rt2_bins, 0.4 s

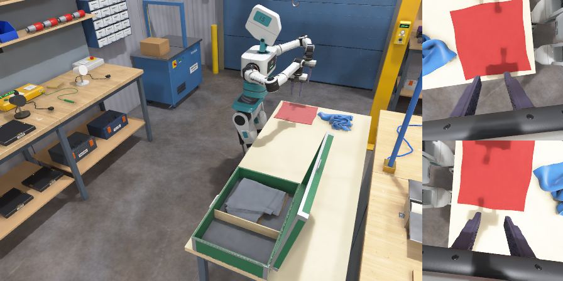R 387 -121 248, -1 14 -99, 100 1 0, 50. L 385 138 247, 0 -14 -99, -100 -1 0, 50. Base. Camera 846 -2289 1319, -40 72 -57, 89 46 -4

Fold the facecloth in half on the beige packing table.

0 127 135 76 128 128 130 156 125 132 76 128 128 128 156 128 128 128
